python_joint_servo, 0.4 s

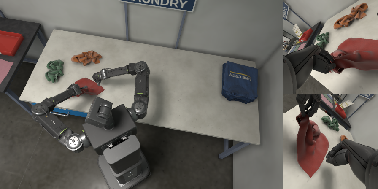R joints 88 39 -110 99 54 -42 53, 569 -103 924, 0 0 -100, 90 44 0, 0, tips 12 36 104, 18 44 106, 4 44 105, -11 43 102, -24 45 92. L joints 91 27 -113 99 47 -65 95, 568 78 928, 0 0 -100, -99 -10 0, 1, tips 14 -35 103, 18 -49 105, 4 -48 105, -10 -42 101, -23 -45 92. Torso joints 763. Base. Camera -373 64 2467, 38 -24 -89, -50 -86 2
right.servo_j([1.543, 0.677, -1.918, 1.723, 0.944, -0.731, 0.928])
right.gripper.move(0.000)
right.move_thumb(0.012, 0.036, 0.104)
right.move_index(0.018, 0.044, 0.106)
right.move_middle(0.004, 0.044, 0.105)
right.move_ring(-0.011, 0.043, 0.102)
right.move_little(-0.024, 0.045, 0.092)
left.servo_j([1.595, 0.473, -1.975, 1.721, 0.825, -1.133, 1.650])
left.gripper.move(0.001)
left.move_thumb(0.014, -0.035, 0.103)
left.move_index(0.018, -0.049, 0.105)
left.move_middle(0.004, -0.048, 0.105)
left.move_ring(-0.010, -0.042, 0.101)
left.move_little(-0.023, -0.045, 0.092)
torso.move(0.763)
base.move(0.000, 0.000, 0.000)

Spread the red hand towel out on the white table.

right.servo_j([1.485, 0.655, -1.951, 1.633, 0.982, -0.602, 0.780])
right.gripper.move(0.014)
right.move_thumb(0.012, 0.024, 0.104)
right.move_index(0.017, 0.055, 0.105)
right.move_middle(0.004, 0.055, 0.105)
right.move_ring(-0.011, 0.055, 0.102)
right.move_little(-0.023, 0.055, 0.092)
left.gripper.move(0.000)
left.move_thumb(0.015, -0.052, 0.095)
left.move_index(0.017, -0.039, 0.101)
left.move_middle(0.004, -0.042, 0.103)
left.move_little(-0.023, -0.046, 0.092)
